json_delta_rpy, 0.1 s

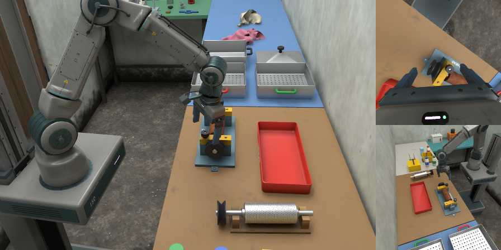R 478 195 1003, -15 9 -98, -66 73 17, 110. Camera 646 -730 1647, -20 81 -55, 98 20 -5

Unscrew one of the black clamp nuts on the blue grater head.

{"arm": {"position": {"x": -1.1, "y": 9.3, "z": 3.1}, "rotation": {"roll": -0.8, "pitch": -1.0, "yaw": 0.5}}}
